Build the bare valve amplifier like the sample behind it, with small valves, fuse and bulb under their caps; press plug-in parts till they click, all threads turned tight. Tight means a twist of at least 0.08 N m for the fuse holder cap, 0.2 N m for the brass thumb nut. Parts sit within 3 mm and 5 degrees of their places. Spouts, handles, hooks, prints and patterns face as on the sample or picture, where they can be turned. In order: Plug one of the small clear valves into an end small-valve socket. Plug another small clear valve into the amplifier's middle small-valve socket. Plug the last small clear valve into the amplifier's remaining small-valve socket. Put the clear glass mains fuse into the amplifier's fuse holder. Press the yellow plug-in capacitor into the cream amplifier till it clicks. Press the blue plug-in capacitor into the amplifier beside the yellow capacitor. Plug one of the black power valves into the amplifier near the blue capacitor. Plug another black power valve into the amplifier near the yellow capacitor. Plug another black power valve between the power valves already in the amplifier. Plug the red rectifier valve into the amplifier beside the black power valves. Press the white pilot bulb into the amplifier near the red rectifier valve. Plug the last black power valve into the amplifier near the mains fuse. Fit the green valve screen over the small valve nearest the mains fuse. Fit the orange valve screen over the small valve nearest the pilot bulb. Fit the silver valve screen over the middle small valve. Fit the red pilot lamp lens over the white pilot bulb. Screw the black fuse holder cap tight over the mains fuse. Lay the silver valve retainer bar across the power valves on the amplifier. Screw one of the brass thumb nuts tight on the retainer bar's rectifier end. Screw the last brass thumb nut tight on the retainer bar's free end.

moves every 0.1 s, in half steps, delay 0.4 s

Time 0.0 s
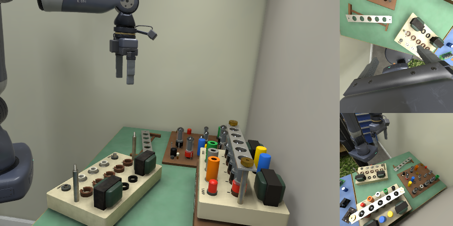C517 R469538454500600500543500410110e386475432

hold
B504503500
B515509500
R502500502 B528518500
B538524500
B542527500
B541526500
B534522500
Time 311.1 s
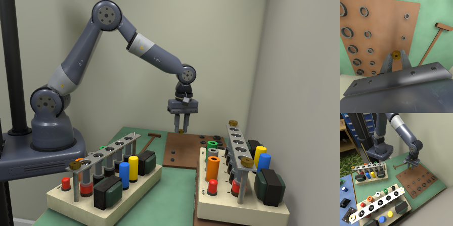C517 R520592488500600500408500460025e447488481

R468482465500410500500
R468482465500410500500
R468482465498408500500
R468482465498410500500
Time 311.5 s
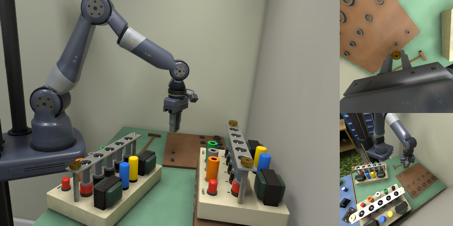C517 R513588480501600500454500411025e440484477

R469482463498410500500
R469482463500408500500
R468482465500408500500
R468482465498410500500
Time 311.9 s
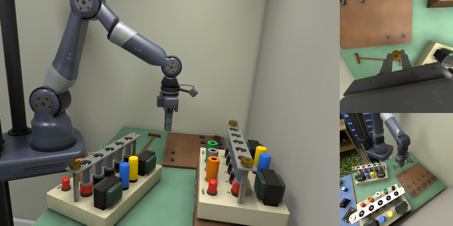C517 R506584473501600501522500402025e433481475

R468482465498408500500
R468484465498408500500
R469484463498410500500
R469484463500410500500
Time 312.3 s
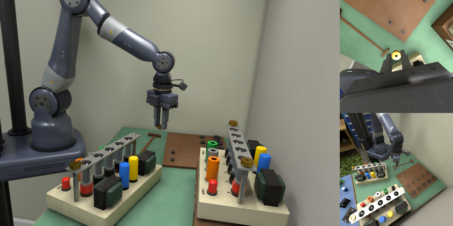C517 R499581465501600501578500438025e426478472

R465484461500410500500
R458480452498408500500
R453484447498424500500
R456494452498454500500
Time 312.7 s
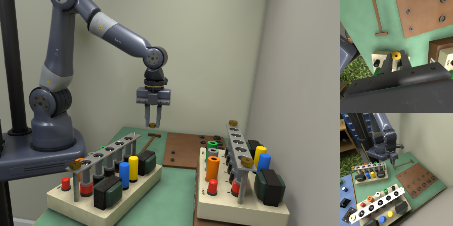C517 R493577457501600500600499502025e419476471

R470502468500478502500
R486502486500490502500
hold
hold
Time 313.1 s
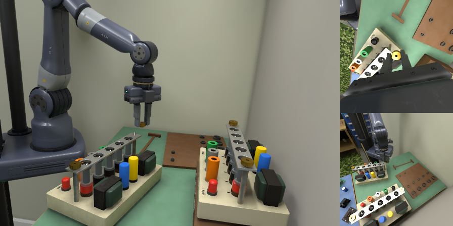C517 R484573447501600501579499561025e412475471

hold
hold
hold
R502500500
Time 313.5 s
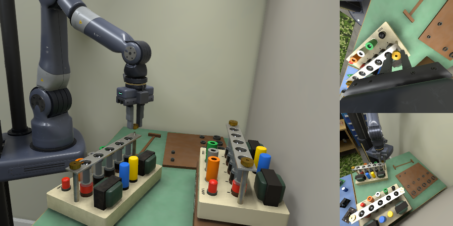C517 R480573442500600501572499569025e410475471

hold
R502500500
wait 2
R498508502
R497516504498500500500
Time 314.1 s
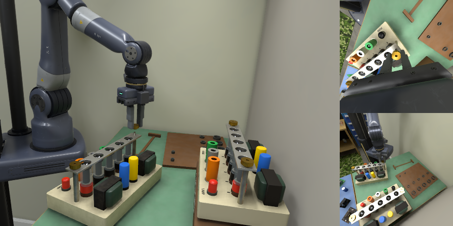C517 R480574442500600501572499569025e410475471

R497518504
R498514502
R500512500
R500512500
hold
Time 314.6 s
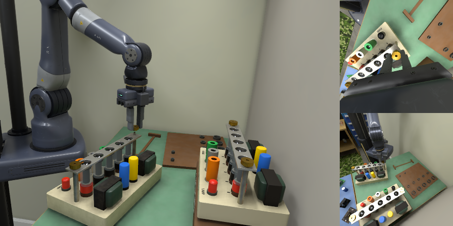C517 R480575443500600500572500569025e411475471

hold
R500502500502546498500
R500504500502590498500
R500502500500606500500
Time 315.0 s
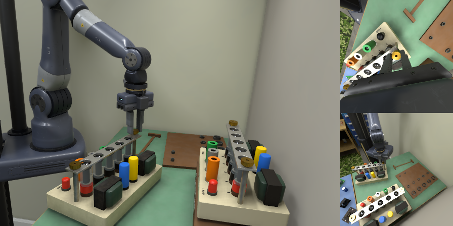C517 R480578443500600499572500569025e412475470

R500502502500608500500
R500502502502610500500
R500502502502608500500
R500502500500610498500
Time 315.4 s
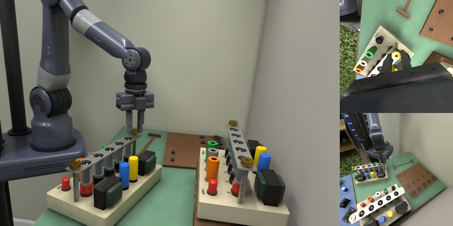C517 R480578443501600500590499543025e412475470

R500502500500608498500
R500502500502606500500
R500502502502608500500
R500502502500608500500
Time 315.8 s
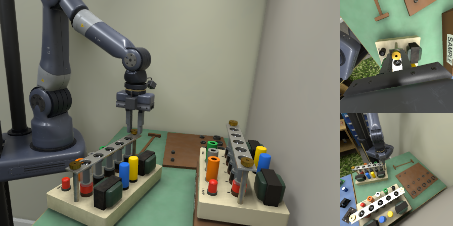C517 R480578443500600500593500464025e412475470

R502502502500608498500
R502502500502608498500
R500502500502608498500
R500502500502608500500
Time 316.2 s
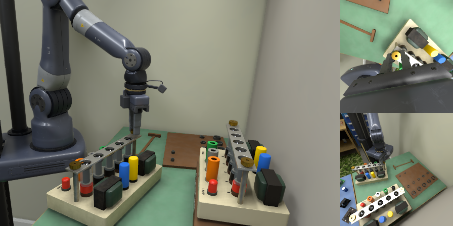C517 R480578443500600500538500408025e412475470

R500502500500608500500
R502502500500610500500
R502502500500608498500
R500502500500606498500
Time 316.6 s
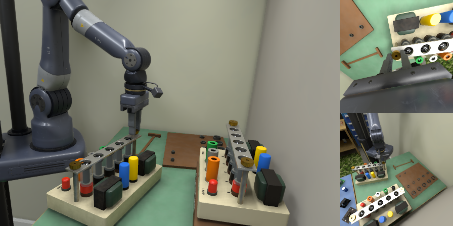C517 R480578443500600500459500409025e412475470

R500502500502606498500
R500502500502606498500
R500502500500610500500
R500502500500608500500
